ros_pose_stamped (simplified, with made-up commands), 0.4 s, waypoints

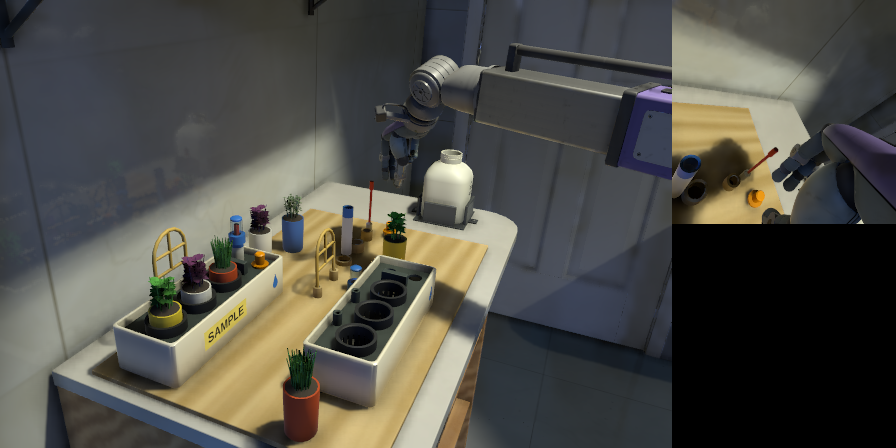R 811 -90 163, 0 0 -100, 84 -55 0, 26, tips 15 28 122, 23 68 123, 6 68 123, -9 31 78, -19 32 71. Camera 230 766 519, 59 -70 -41, -75 -66 3
pose: {position: {x: 0.8114, y: -0.0897, z: 0.1632}, orientation: {x: -0.880, y: -0.476, z: 0.002, w: 0.000}}
gripper: {position: 0.0256}
thumb: {thumb_x: 0.0147, thumb_y: 0.0276, thumb_z: 0.1216}
index: {index_x: 0.0233, index_y: 0.0681, index_z: 0.1229}
middle: {middle_x: 0.0065, middle_y: 0.0682, middle_z: 0.1232}
ring: {ring_x: -0.0089, ring_y: 0.0313, ring_z: 0.0778}
little: {little_x: -0.0188, little_y: 0.0322, little_z: 0.0706}

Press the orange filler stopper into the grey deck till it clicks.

pose: {position: {x: 0.8400, y: -0.1378, z: 0.1082}, orientation: {x: -0.881, y: -0.473, z: 0.007, w: -0.027}}
gripper: {position: 0.0257}
thumb: {thumb_x: 0.0148, thumb_y: 0.0278, thumb_z: 0.1217}
index: {index_x: 0.0232, index_y: 0.0673, index_z: 0.1229}
middle: {middle_x: 0.0065, middle_y: 0.0678, middle_z: 0.1231}
ring: {ring_x: -0.0086, ring_y: 0.0310, ring_z: 0.0767}
little: {little_x: -0.0178, little_y: 0.0317, little_z: 0.0703}
